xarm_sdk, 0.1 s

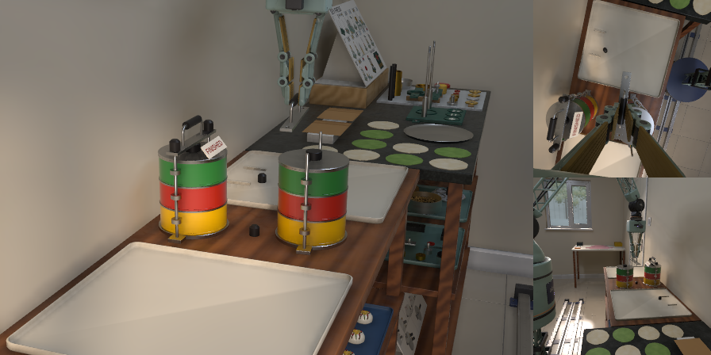R 668 261 273, 1 -1 -100, -99 -10 -1, 15. Camera 265 1656 573, 30 -90 -31, -95 -32 2
arm.set_servo_cartesian([667.9, 260.8, 273.0, -179.3, -0.5, -84.3])
arm.set_gripper_position(70)

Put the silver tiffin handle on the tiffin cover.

arm.set_servo_cartesian([644.3, 277.1, 277.9, -180.3, 0.0, -83.9])
arm.set_gripper_position(40)
